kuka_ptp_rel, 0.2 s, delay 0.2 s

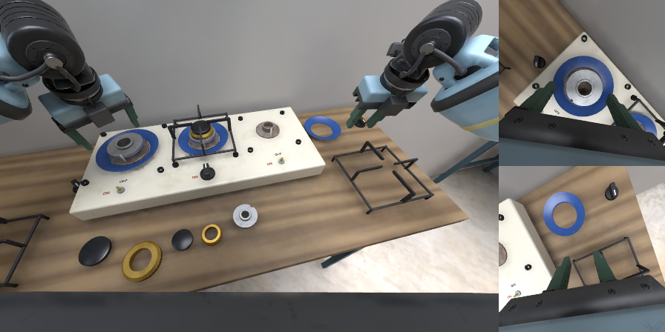R joints 104 46 -57 99 -108 103 44, 574 -281 122, 24 1 -97, 2 -100 0, 42. L joints 123 54 -81 111 -102 104 99, 521 316 135, 21 23 -95, 72 -69 -1, 96. Torso joints 375. Base. Head 0 52. Camera 201 0 420, 62 0 -79, 0 -100 0

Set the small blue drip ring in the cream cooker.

R: PTP_REL {A1 2.21, A2 -7.83, A3 -1.76, A4 -15.33, A5 -0.44, A6 -0.19, A7 -5.46}
L: PTP_REL {A1 2.25, A2 2.07, A3 -1.22, A4 3.20, A5 0.07, A6 -1.95, A7 -5.09}
SET_torso({t1 -2.2})
